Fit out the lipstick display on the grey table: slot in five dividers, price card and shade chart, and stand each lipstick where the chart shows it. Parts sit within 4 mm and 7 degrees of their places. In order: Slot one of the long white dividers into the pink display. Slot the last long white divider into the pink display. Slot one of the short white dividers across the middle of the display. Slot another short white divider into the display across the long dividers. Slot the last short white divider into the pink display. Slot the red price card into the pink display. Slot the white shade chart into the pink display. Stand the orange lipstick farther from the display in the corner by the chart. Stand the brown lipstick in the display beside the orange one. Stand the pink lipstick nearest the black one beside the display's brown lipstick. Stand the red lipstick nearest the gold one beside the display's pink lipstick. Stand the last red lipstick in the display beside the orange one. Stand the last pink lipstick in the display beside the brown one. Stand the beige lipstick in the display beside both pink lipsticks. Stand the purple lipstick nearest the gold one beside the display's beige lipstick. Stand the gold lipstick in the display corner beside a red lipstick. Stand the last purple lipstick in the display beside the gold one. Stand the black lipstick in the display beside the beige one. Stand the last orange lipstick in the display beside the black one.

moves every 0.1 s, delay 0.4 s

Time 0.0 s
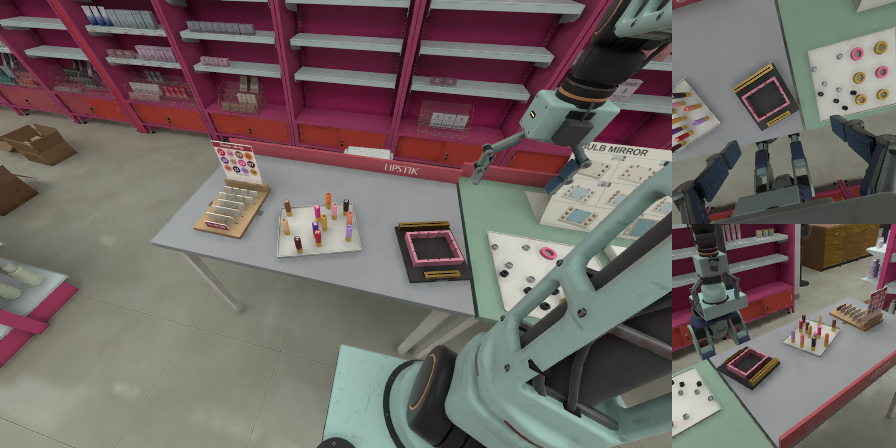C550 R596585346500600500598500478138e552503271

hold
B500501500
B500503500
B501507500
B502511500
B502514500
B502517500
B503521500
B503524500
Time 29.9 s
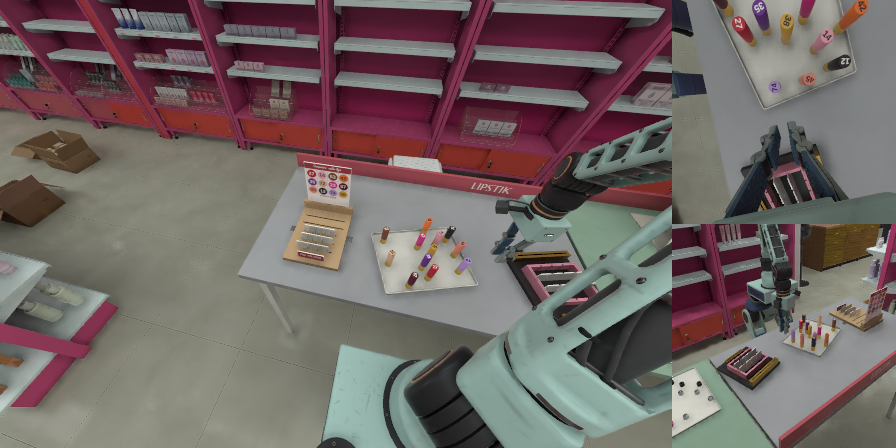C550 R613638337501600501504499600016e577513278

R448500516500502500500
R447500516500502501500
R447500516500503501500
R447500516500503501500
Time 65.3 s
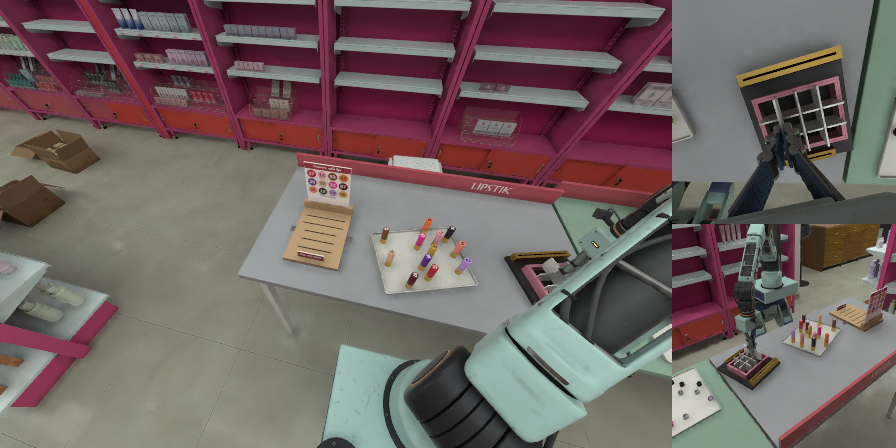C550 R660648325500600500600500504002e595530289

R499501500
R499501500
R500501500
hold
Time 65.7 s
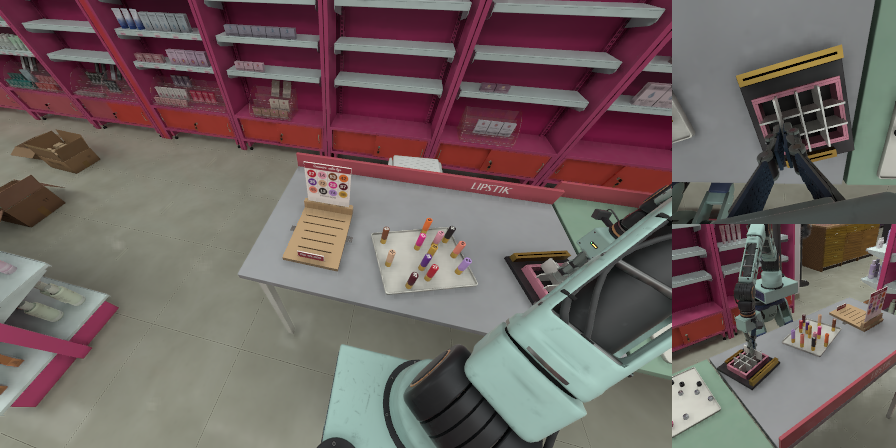C550 R659648325500600500600500505002e595530289

hold
hold
R500507500
R500514500
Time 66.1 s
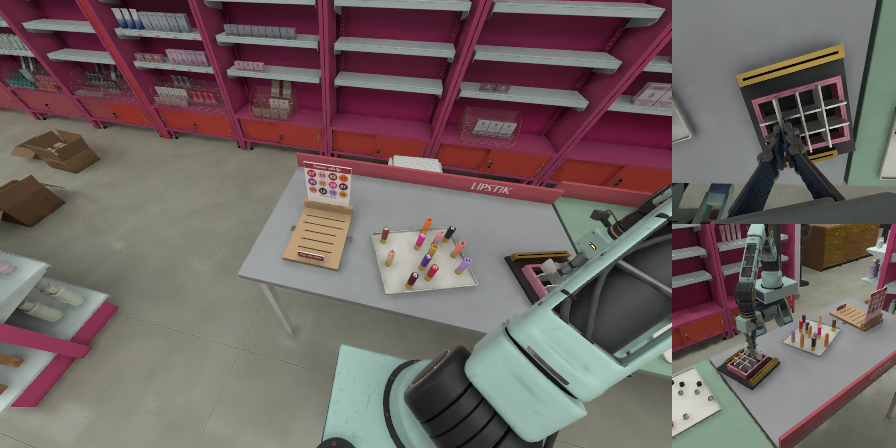C550 R659649325500600500600500505002e595530289

R500515500
R500511500500500500510
R500506500
hold
hold
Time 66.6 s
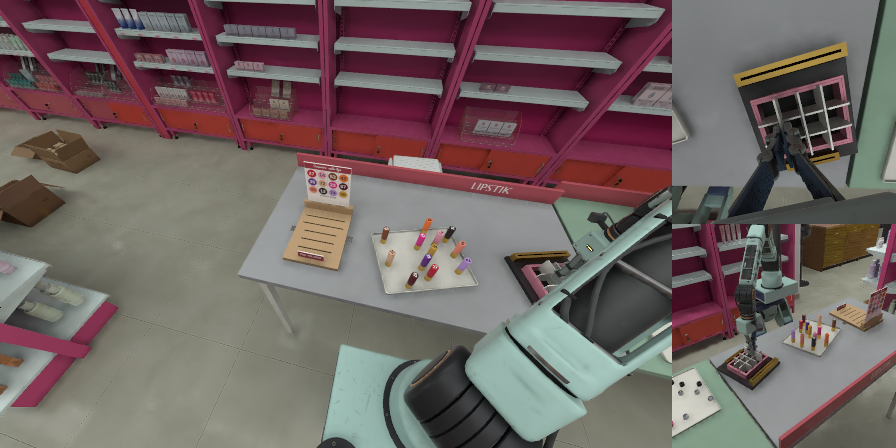C550 R659652325500600500600500504002e597532290

hold
hold
hold
hold
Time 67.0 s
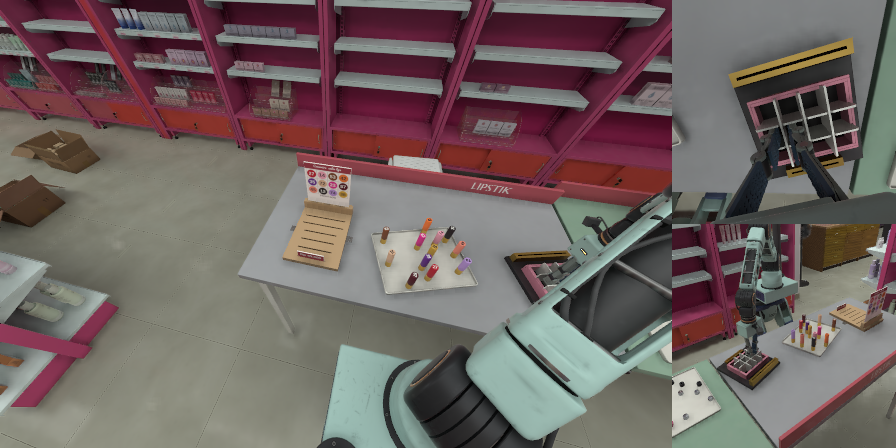C550 R659655325500600500600500504016e597533290

R500490500
R499479500500499500500
R491469501500498500500
R479465503500496501500
R465472505500493500500
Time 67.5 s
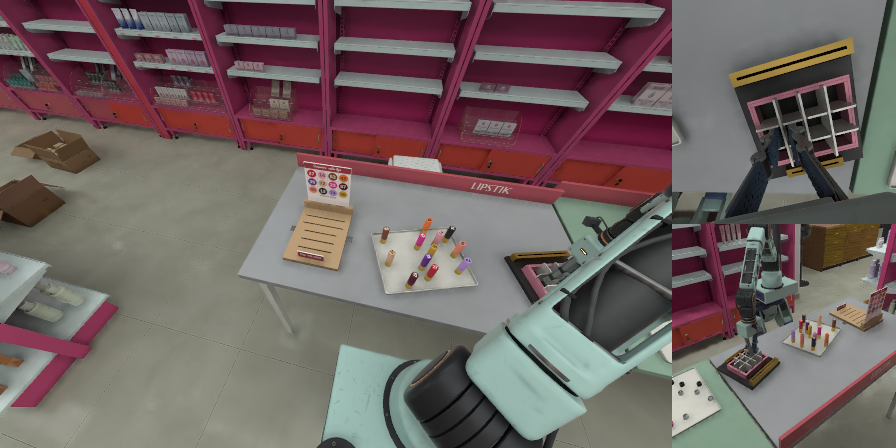C550 R659653325500600500600500504016e597532290

R454485506500491500500
R449495507499490500500
R448498507499489501500
R449500507500489501500
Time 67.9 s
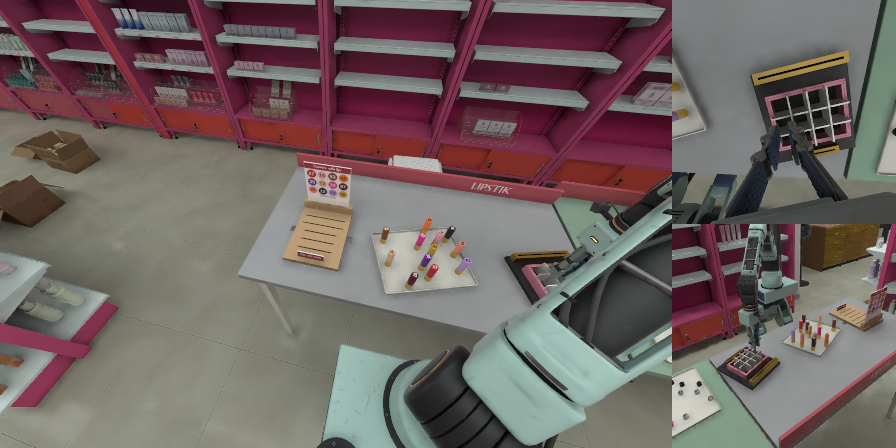C550 R653641326500600500600500509016e591526287

R448500507500489501500
R447500507500489501500
R447500507500490501500
R448500507500490501500
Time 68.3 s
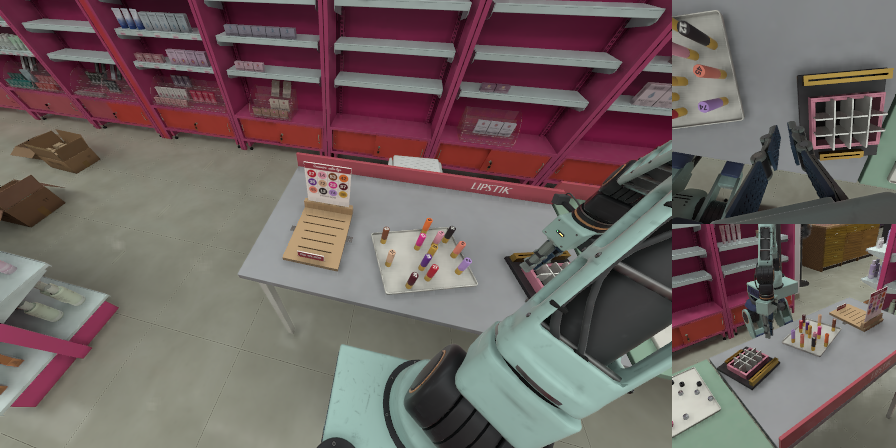C550 R631638328500600500597500525016e578516284

R448500507500489500500
R447500508500489500500
R447500507499489501500
R448500507500489501500
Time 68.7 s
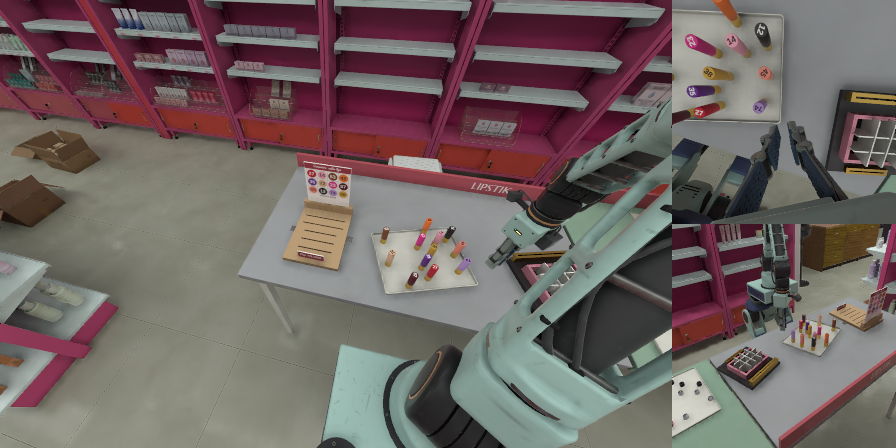C550 R608638331500600500592500540016e567510282

R449500507500490501500
R447500507500490501500
R447501508500489501500
R448500508500489501500
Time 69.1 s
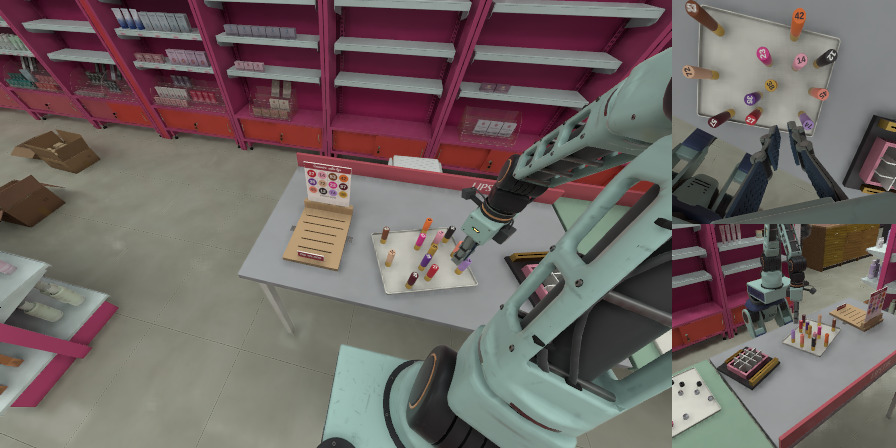C550 R582638335501600500582500557016e556506279

R449500507500490501500
R448500507500490501500
R447500507500489501500
R448500507500489501500
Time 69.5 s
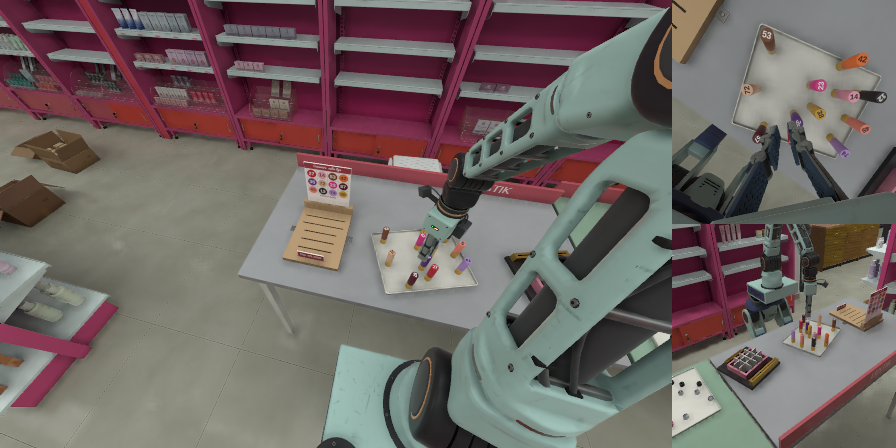C550 R559638338500600500572500569016e549505279

R449500507500489501500
R447500507500489500500
R447500507500490500500
R448501507500490501500
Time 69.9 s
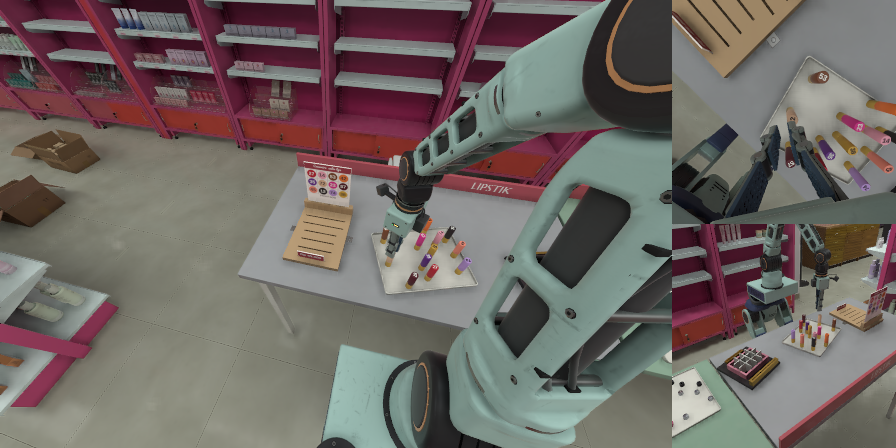C550 R539638341500600500561500579016e545505280

R449500508501489501500
R448500507500489501500
R447502506500489501500
R449507507500490501500
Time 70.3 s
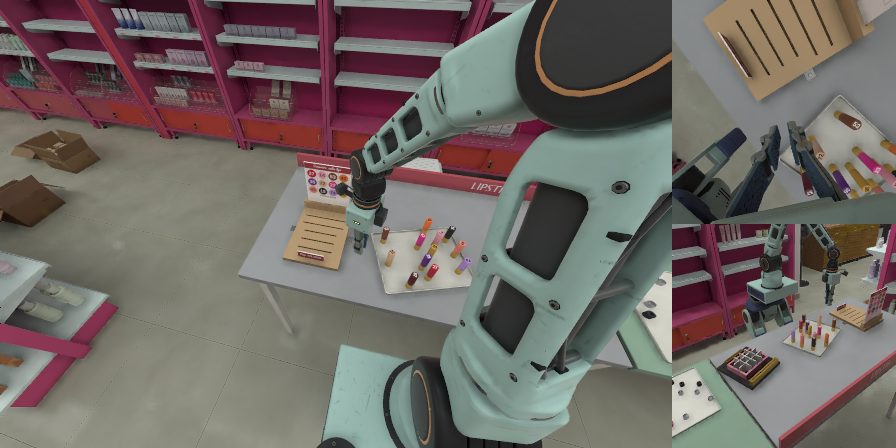C550 R513638344501600500546500589016e538507287

R453513506501491500500
R466520505501493500500
R481523503500496501500
R493518501
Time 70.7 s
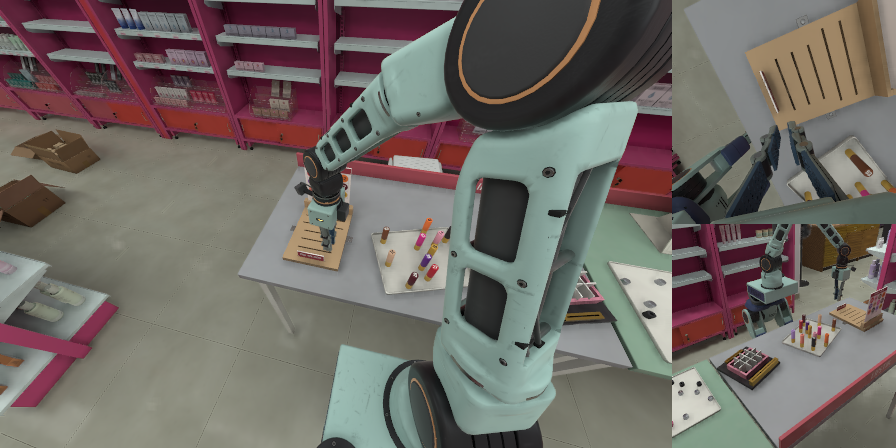C550 R493639347501600500533500594016e533510293

R498512500
hold
R501501500
hold
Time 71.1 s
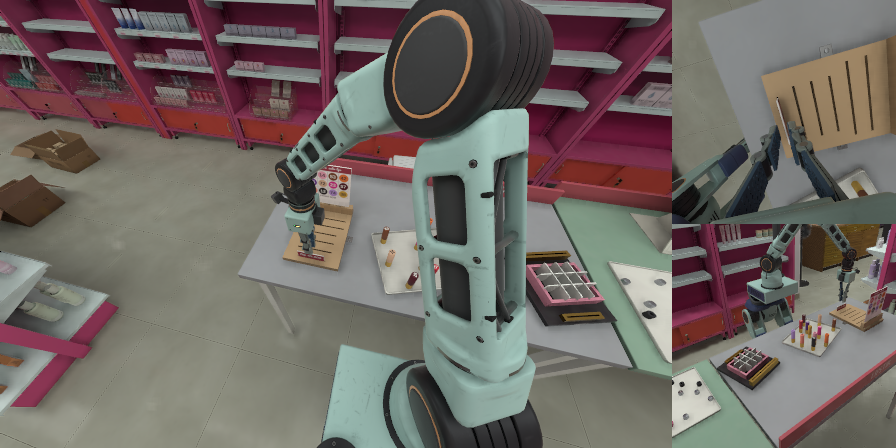C550 R480648349501600499525501597016e525517303

hold
R500508500
R500517500
R500520500
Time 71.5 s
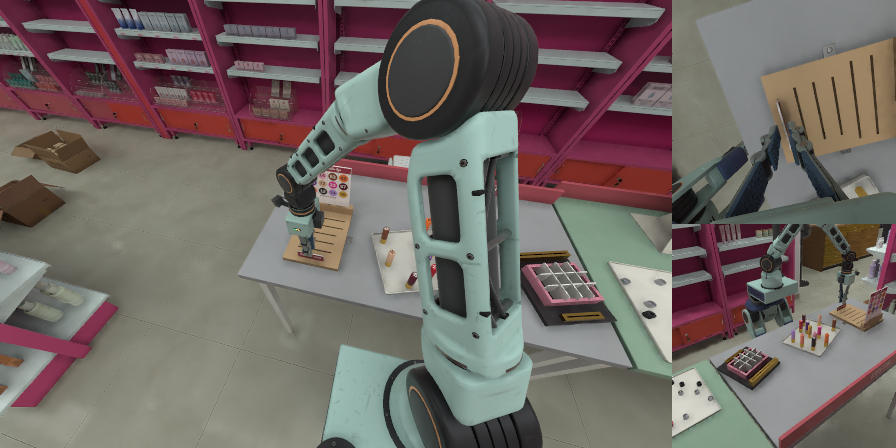C550 R480650349500600500525500597016e524518304

R500517500
R500510500
hold
hold
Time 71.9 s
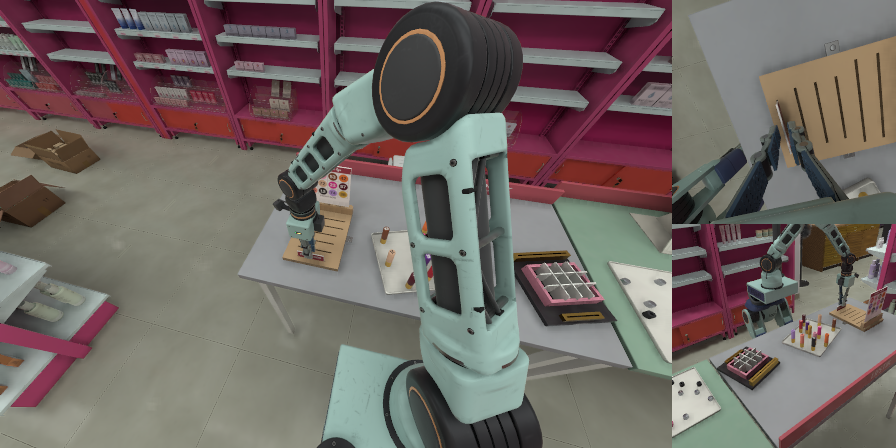C550 R480655349500600500525500597016e523521307

R500499500501499500484
R500500500
R500500500500500500500
hold
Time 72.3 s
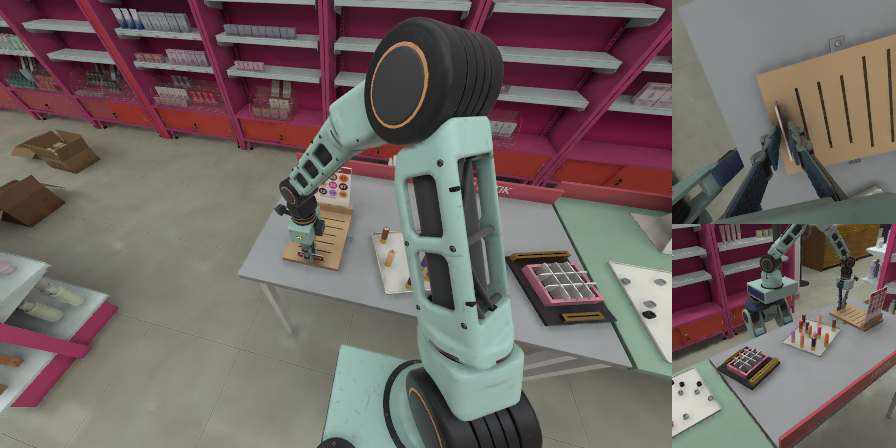C550 R480658349500600500525500597016e522522309

hold
hold
R500491500
R501481500
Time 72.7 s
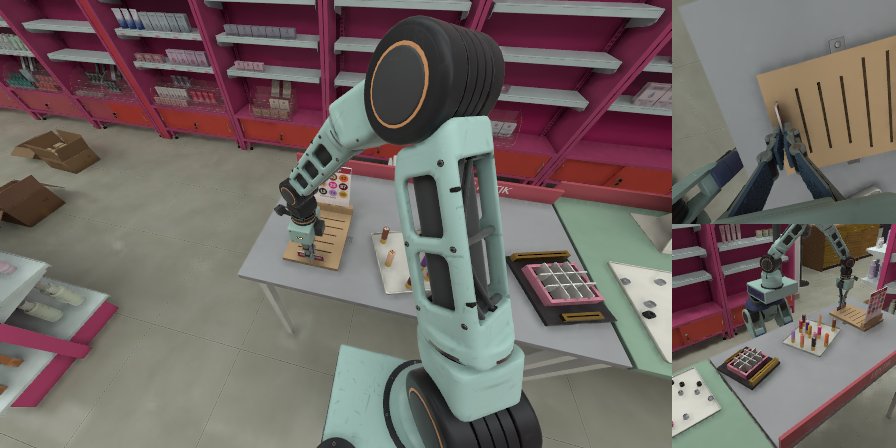C550 R480658349500600500524500597002e522522308

R502469499
R506460498
R517458495
R530462493499499500500
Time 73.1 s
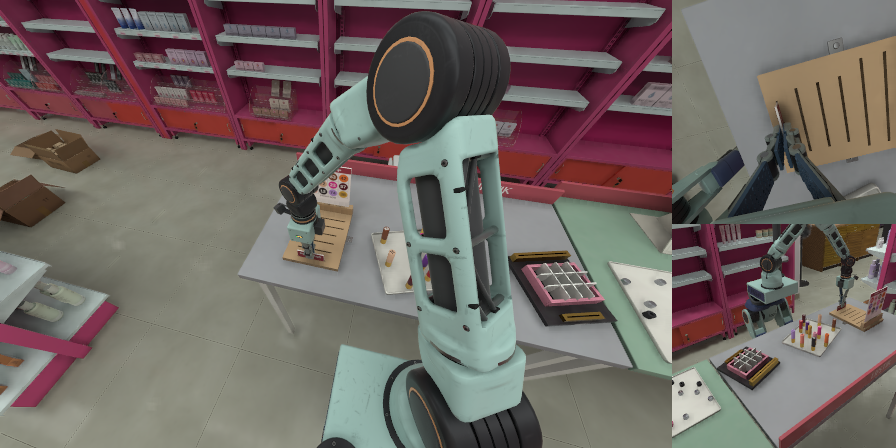C550 R480654349500600500524500597002e523520306

R542476490499498501500
R549489488499497500500
R551496488500497500500
R551499488500498500500
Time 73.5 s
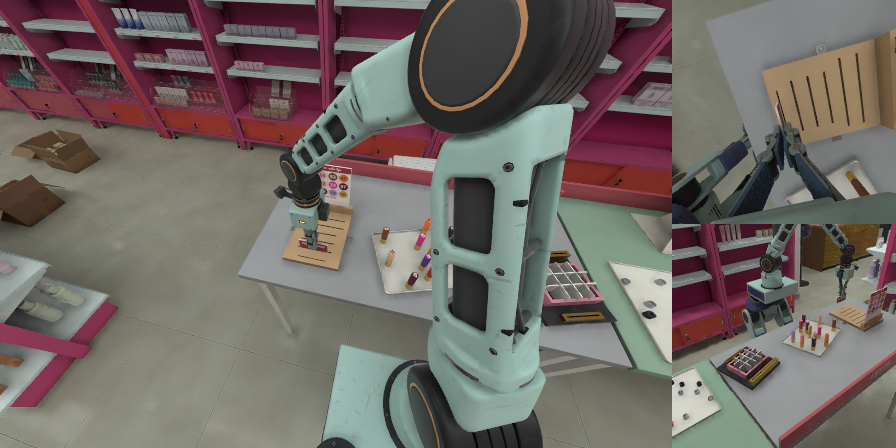C550 R485639347500600501524499597002e528513298

R552500487499498500500
R552500487499498500500
R552500487500498500500
R552500487500498499500
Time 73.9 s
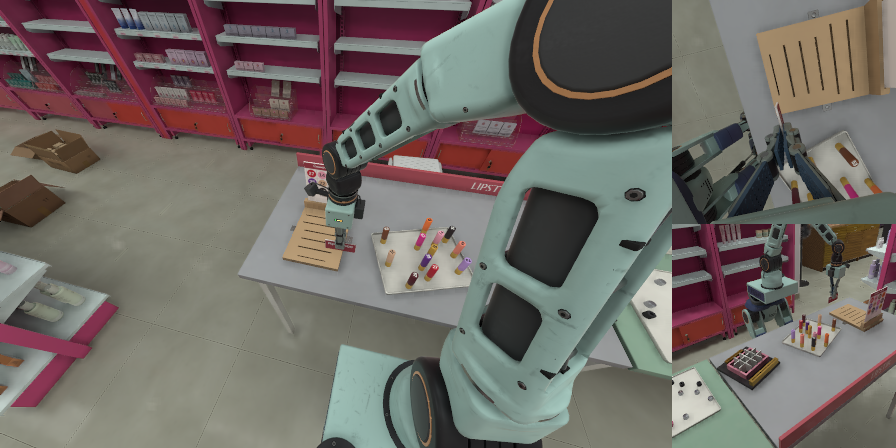C550 R509634341498600501520500598002e539505282

R552500488500497499500
R552500488500497500500
R552500487499498500500
R552500486499498500500
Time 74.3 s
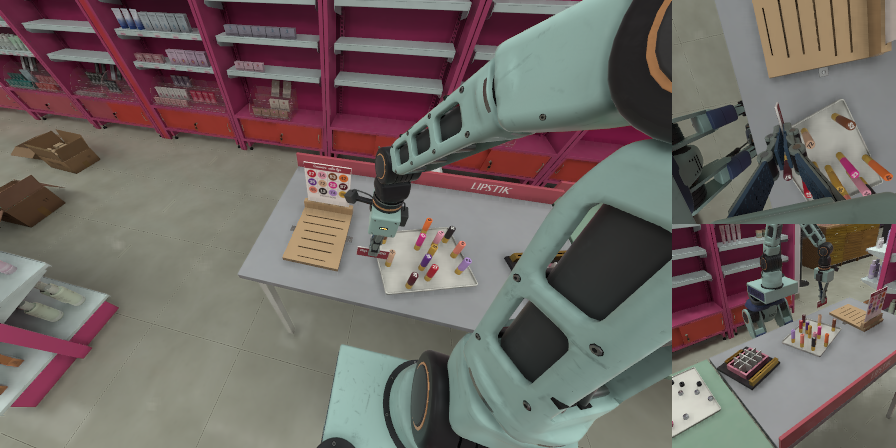C550 R529634336497600501517500599002e542503275

R552500487500497499500
R553500487500497499500
R552500488500498500500
R551500488500498500500
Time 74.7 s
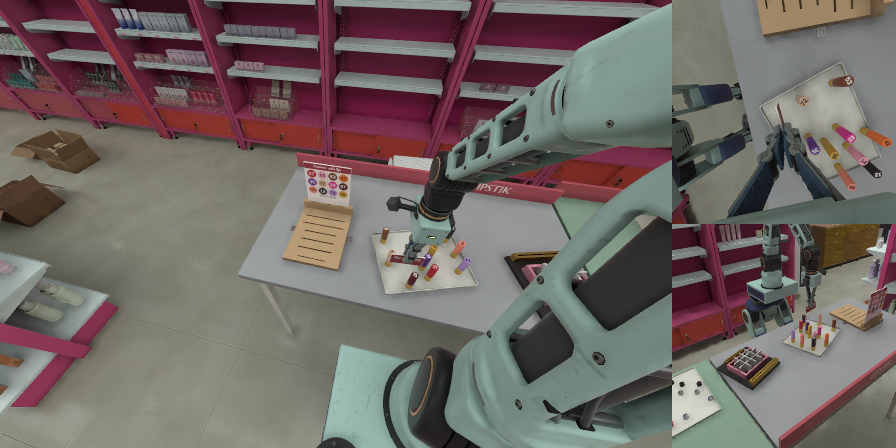C550 R552634331496600500514500599002e545502269

R552500487499498499500
R552500487499498499500
R552500488500497500500
R552500487500497500500
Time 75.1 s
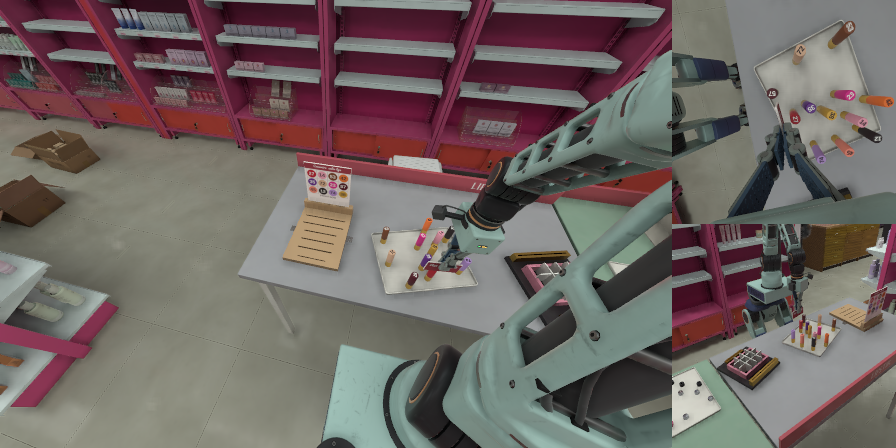C550 R578634325495600501509500600002e552502268

R553500486500498500500
R552500487500498500500
R551500487500498499500
R551500487500498499500
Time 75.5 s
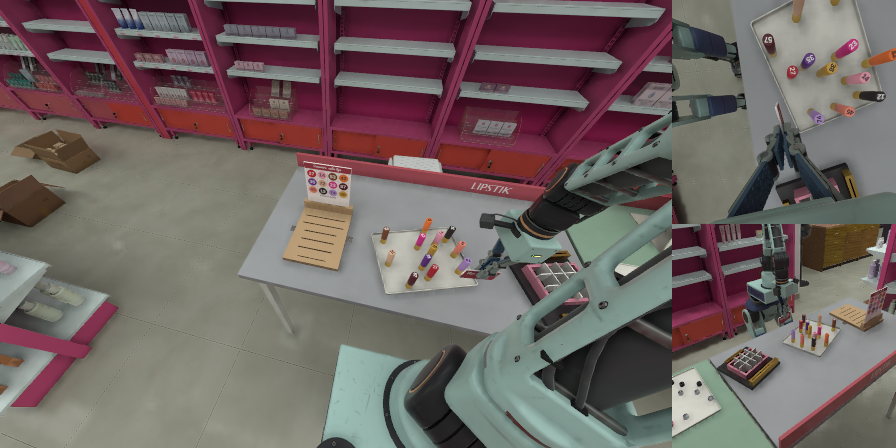C550 R598634320494600500506500600002e558504270

R551500488500498500500
R552500487500498500500
R552500487500498500500
R551500488500497500500
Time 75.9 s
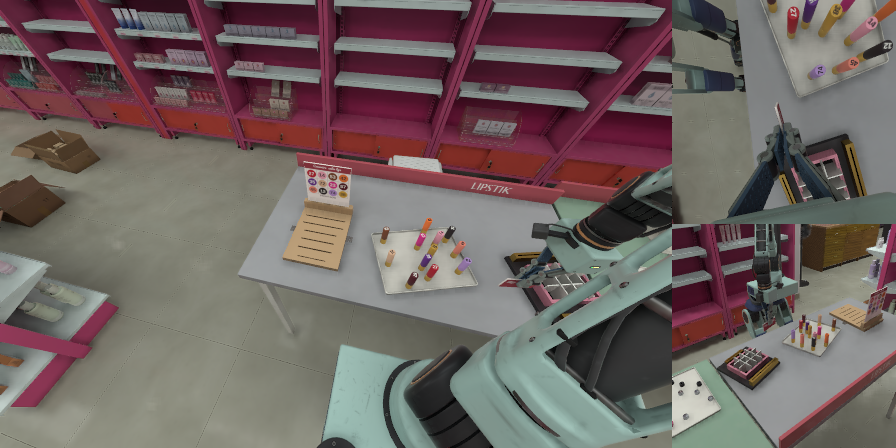C550 R620634314494600500503500600002e570508272

R551502488
R551505487500498499500
R547515488500498499500
R539525490500498500500
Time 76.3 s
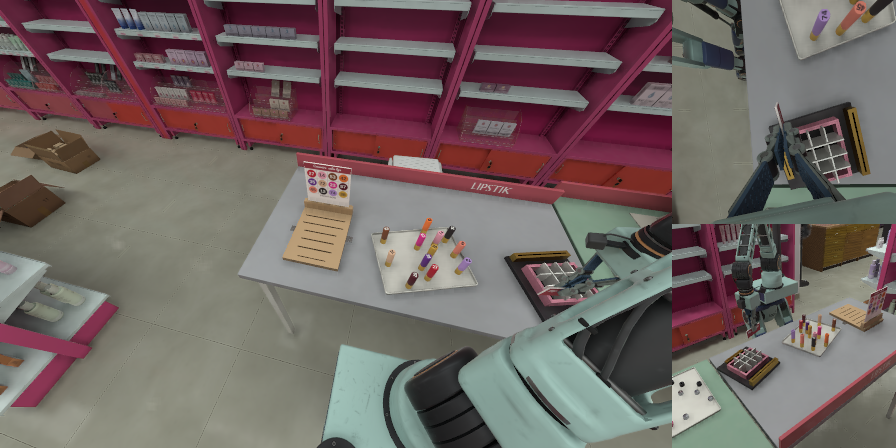C550 R643633308492600500499500600002e583514273

R525530494
R512529497
R503520500
R500512500
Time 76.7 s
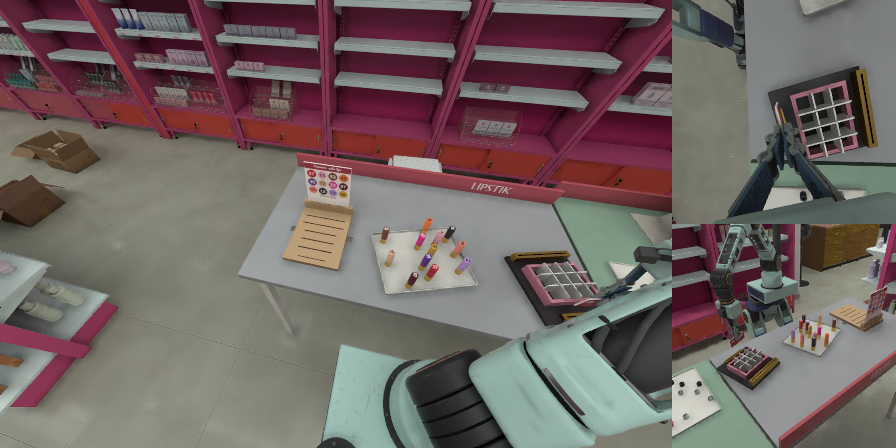C550 R665638303491600500496500600002e598525273

R500506500
hold
hold
hold
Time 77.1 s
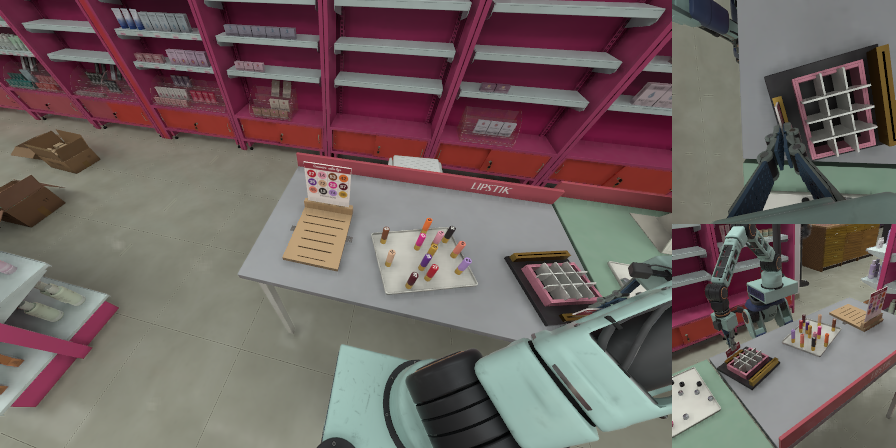C550 R670649302492600500495500600002e606533274

R500503500
R500505500
R500505501
R500502503
R500501501
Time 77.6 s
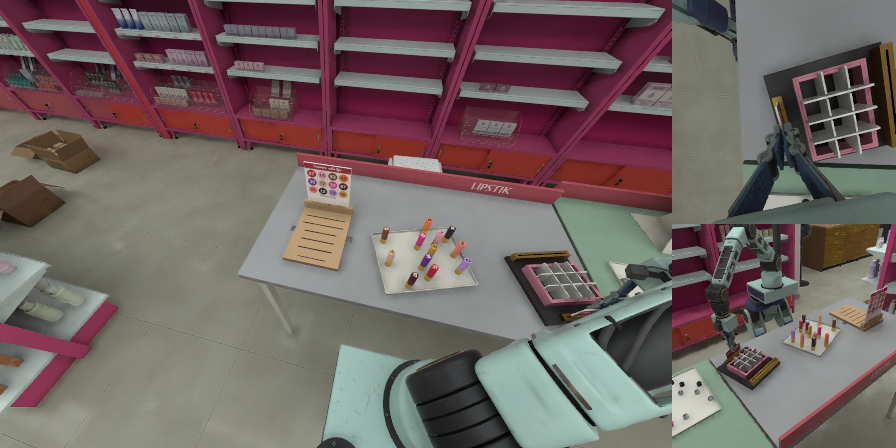C550 R670650302492600500495500600002e606534274

R500501498
R500502499
R501502501
R502501502
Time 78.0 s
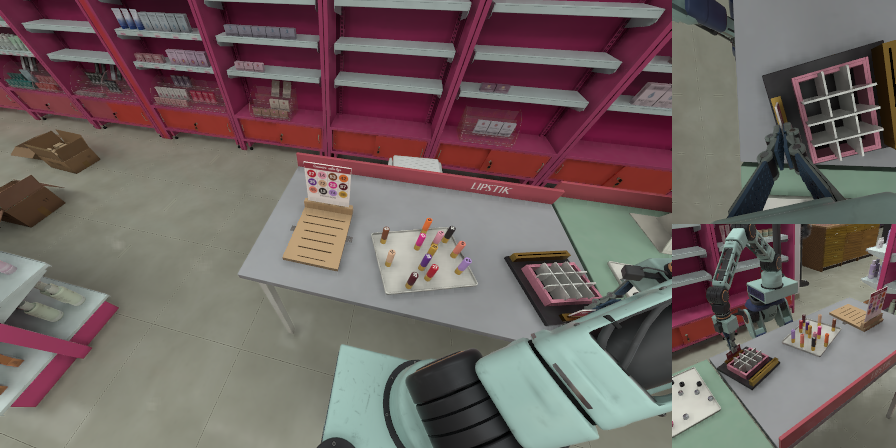C550 R670651302492600500496500600002e607535274

R502501501
hold
hold
hold
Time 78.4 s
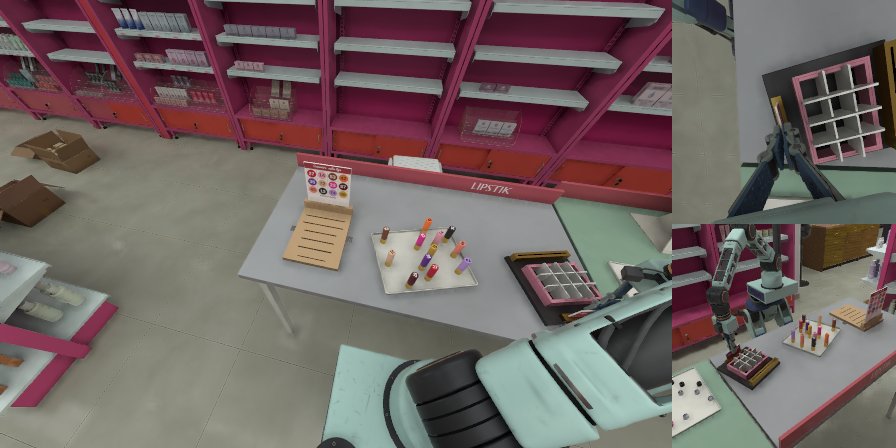C550 R670652302492600500496500600002e607535274

hold
R499502500501500496500
R497504500501500492500
R497505500501500494500
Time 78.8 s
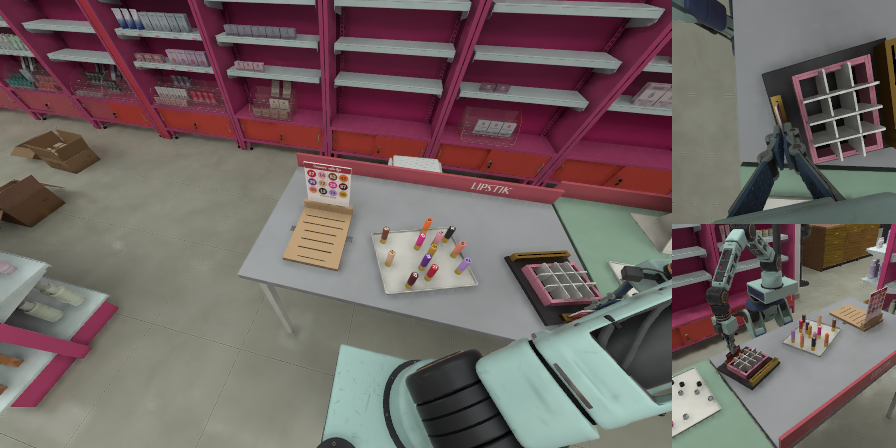C550 R670652302492600500495500600002e607535274

R498507500500500498510
R500506500
R500502500
hold
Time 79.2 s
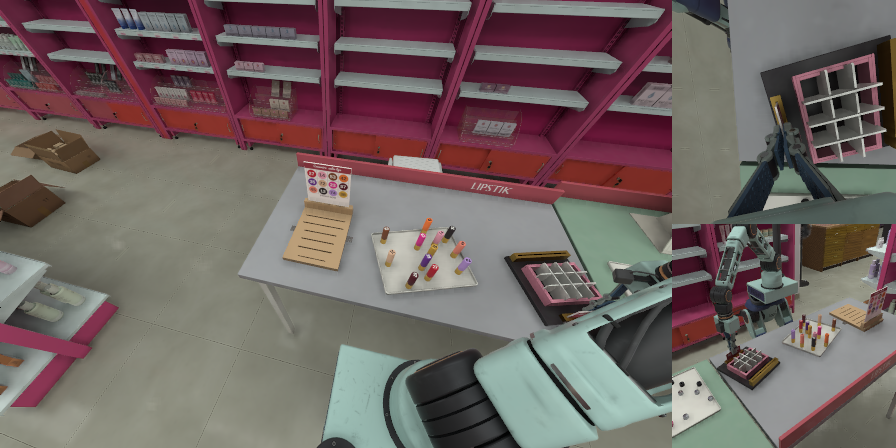C550 R670653302499600501495499600002e605532274

hold
hold
R500490500
R499478500
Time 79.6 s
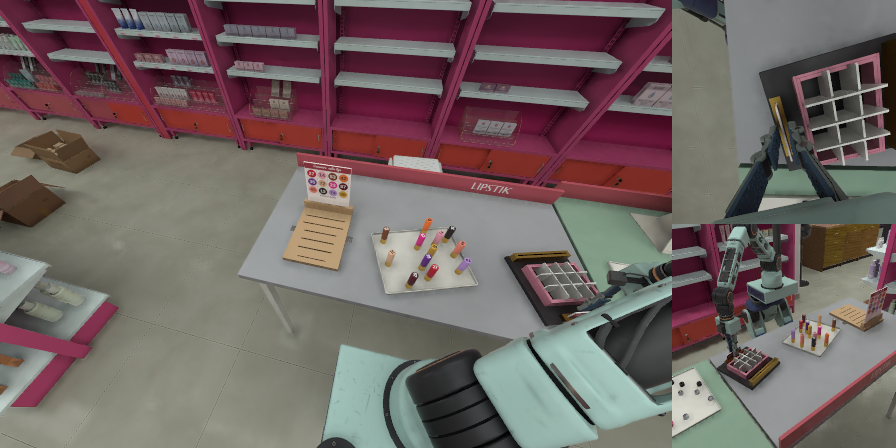C550 R669655302500600500495500600016e605532274

R491465504
R482460510500501500500
R469466517
R459476522500502501500
R454484524500503501500
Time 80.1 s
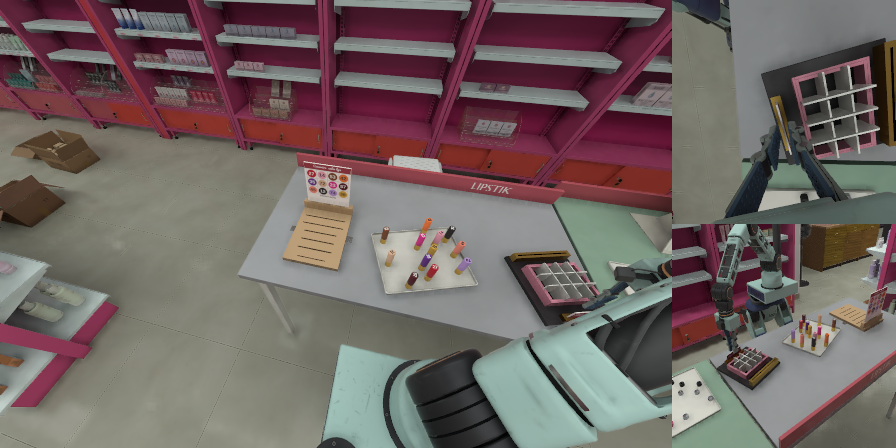C550 R669649302500600501495499600016e603530274

R453488526
R452490527500502501500
R453491526500502501500
R452491526500502501500
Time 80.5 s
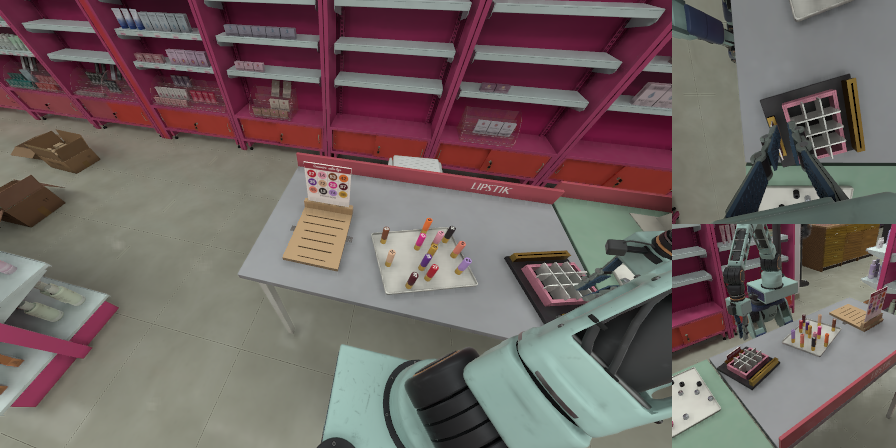C550 R654635310500600501498499600016e590519274

R453490525500503501500
R453490526
R452490527500502500500
R452491527500502500500
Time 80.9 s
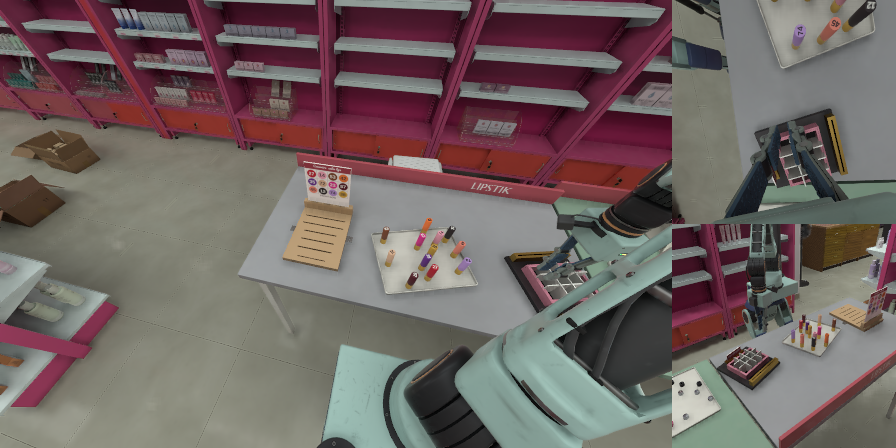C550 R633631321500600501501499600016e577512275

R452491526500502501500
R452490526500502501500
R452490526500503501500
R452490526
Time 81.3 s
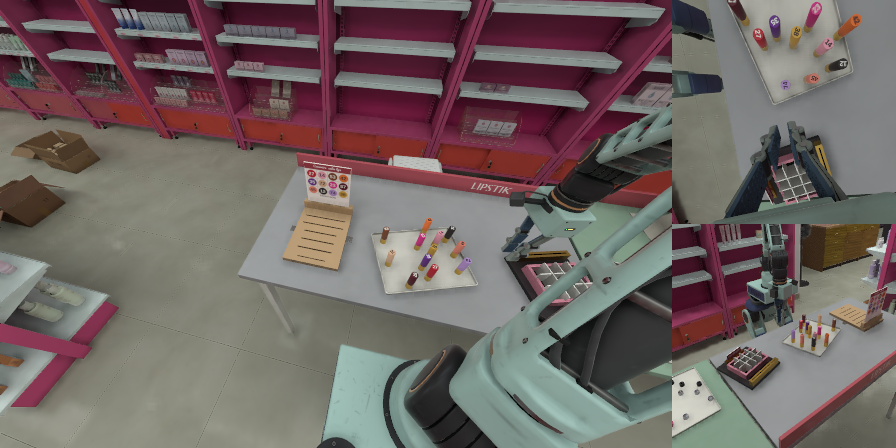C550 R610626334501600500505499600016e564507276

R453491526500502501500
R452490527500502501500
R453490526500502500500
R453490527500502500500
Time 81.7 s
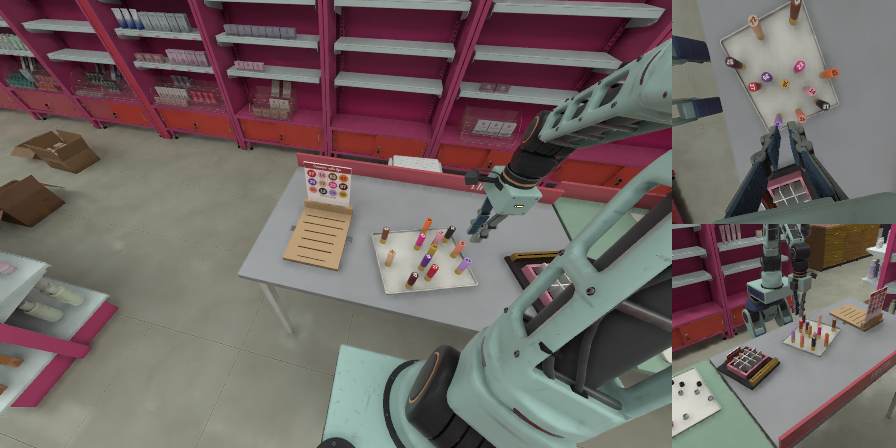C550 R591622344500600500508500600016e558506277

R452491527500502501500
R453491528500503501500
R454490528
R454491529501502501500
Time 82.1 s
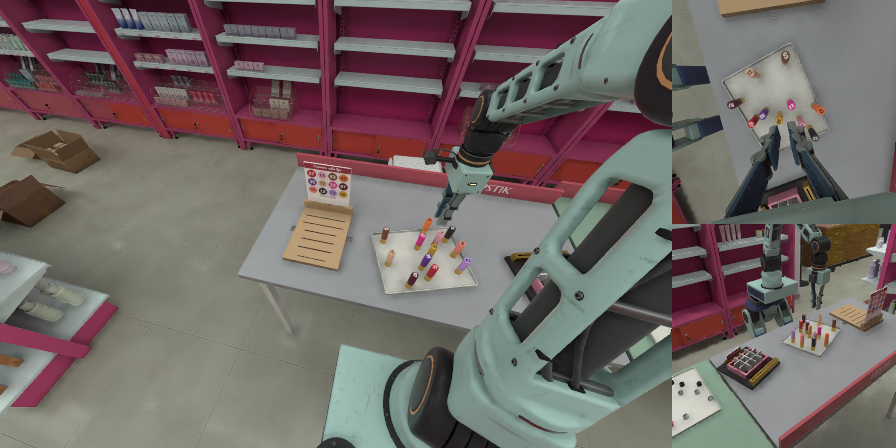C550 R568617357501600500511500599016e552506281

R454491530501502501500
R455490529500502500500
R455490529500502500500
R455491529501502500500
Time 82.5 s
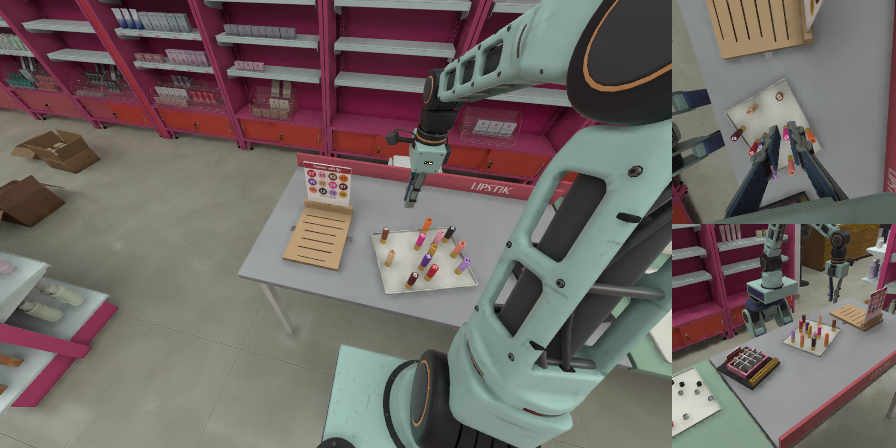C550 R547613370500600499515500599016e549509289

R454491530501502501500
R453491530500502501500
R455491529500503500500
R454491529
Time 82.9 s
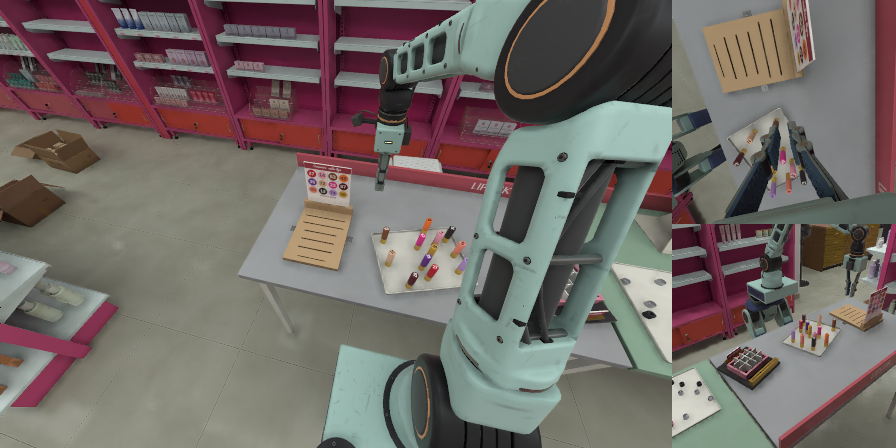C550 R530609381501600499518501598016e545513297

R456492528501502500500
R461496525
R470501520501502501500
R483505512
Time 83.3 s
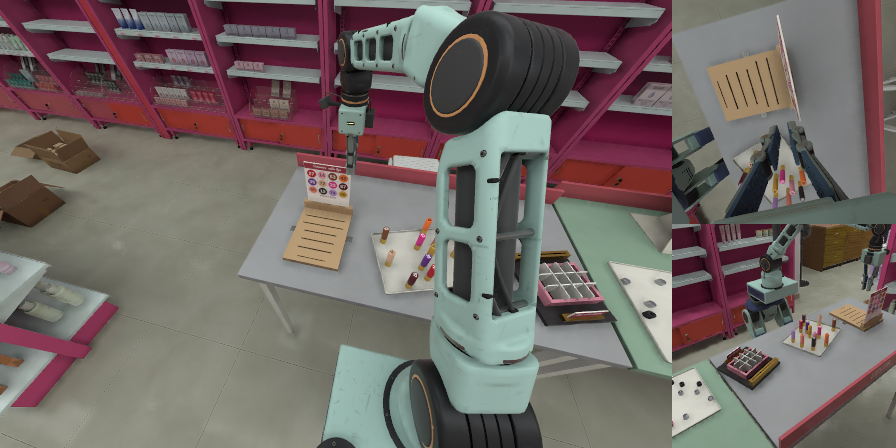C550 R510605394500600499522501598016e537522310

R494507505
hold
hold
hold
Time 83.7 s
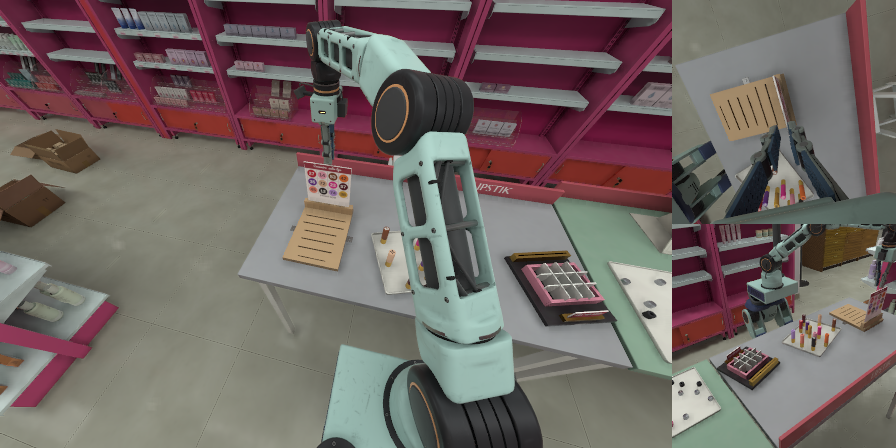C550 R494604404500600499524501597016e526535322

hold
R500508501
R500517501
R500523501
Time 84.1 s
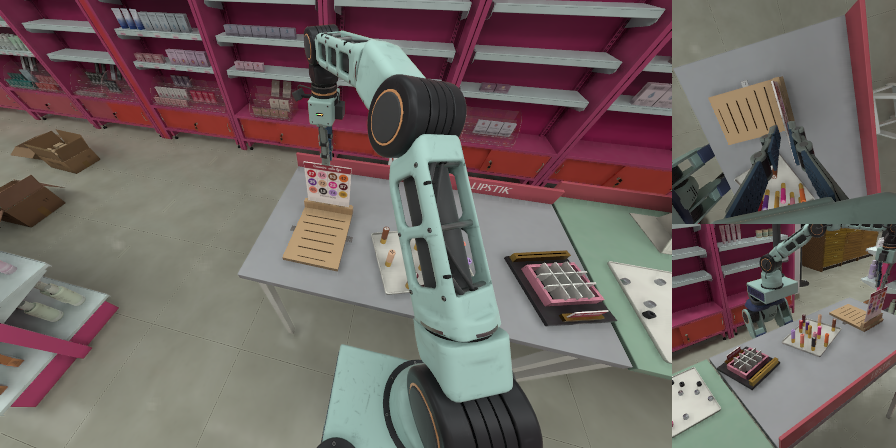C550 R494605404500600499524501597016e525536323

R499524501
R499522501
R500518501
R500510500
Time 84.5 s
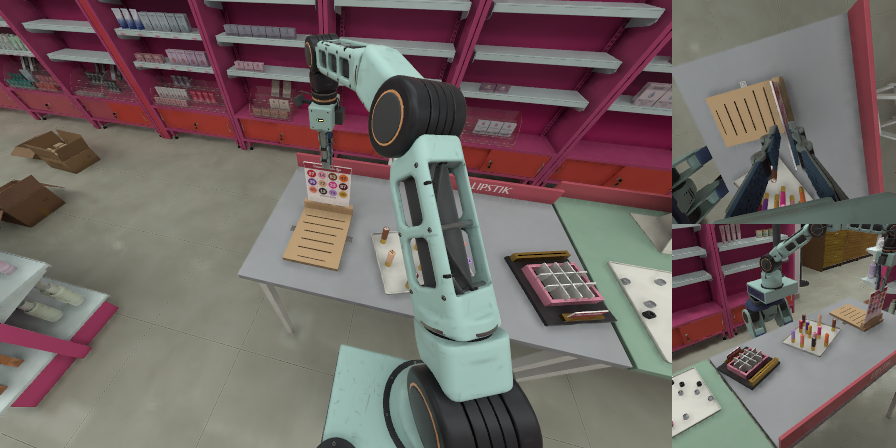C550 R494610405500600499524501597016e526537323

hold
hold
R500499500499499500484
R500500500
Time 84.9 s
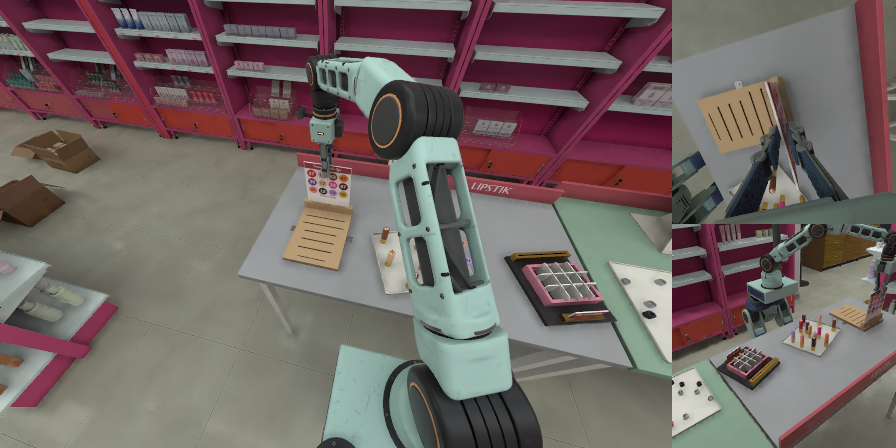C550 R493619405500600499524501597016e526538324

R500501500500500500500
hold
R500499500
hold
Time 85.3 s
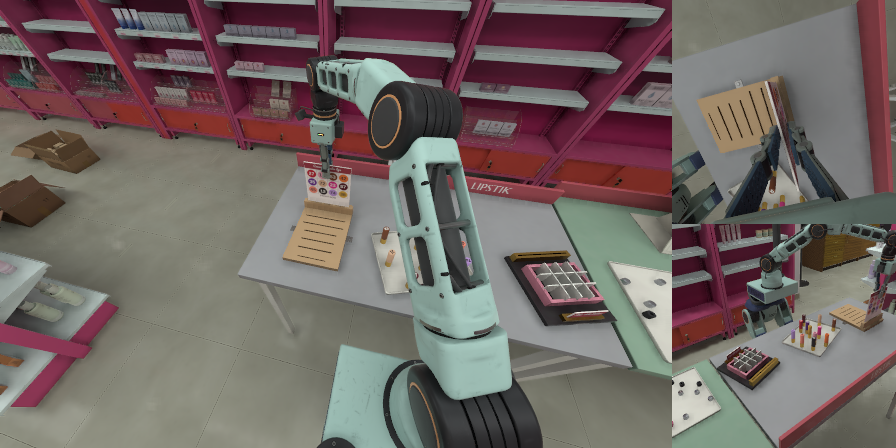C550 R493619405500600499524501597010e526539325

hold
R500490500
R500479500
R500471500
